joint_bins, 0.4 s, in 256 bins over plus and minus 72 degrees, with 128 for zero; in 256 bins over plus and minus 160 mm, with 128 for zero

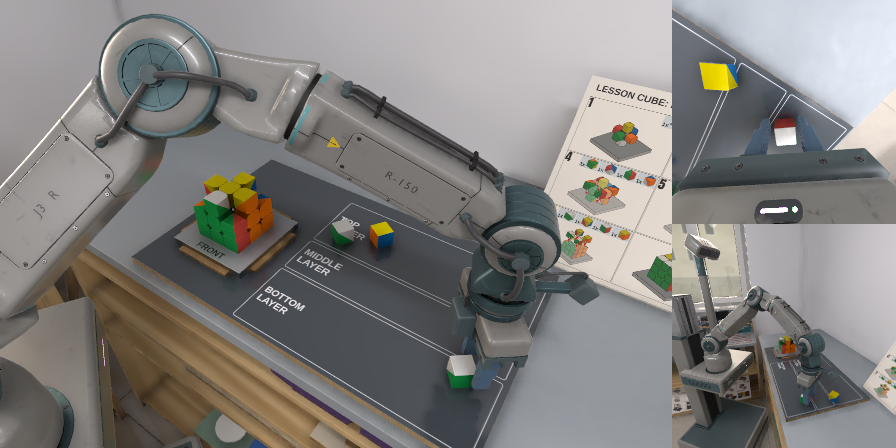R joints -10 46 -43 82 33 64 -17, 629 -159 823, 1 -1 -100, -35 -94 0, 39. Torso joints 376. Camera 325 -405 1351, 31 70 -65, 92 -40 1

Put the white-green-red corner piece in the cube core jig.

128 128 128 128 128 128 128 0 128
